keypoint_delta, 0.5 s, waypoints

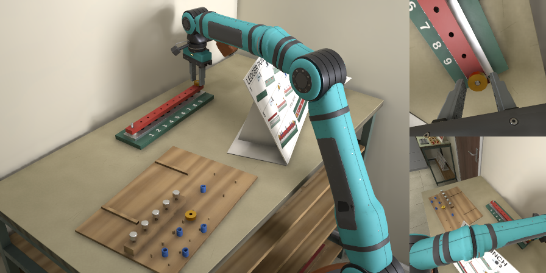R -27 802 1590, 0 100 0, -64 0 77, 38. Base. Camera 878, 0 55 83, 100 0 0

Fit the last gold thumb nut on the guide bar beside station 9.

R498445405512501512490501487 B500500500
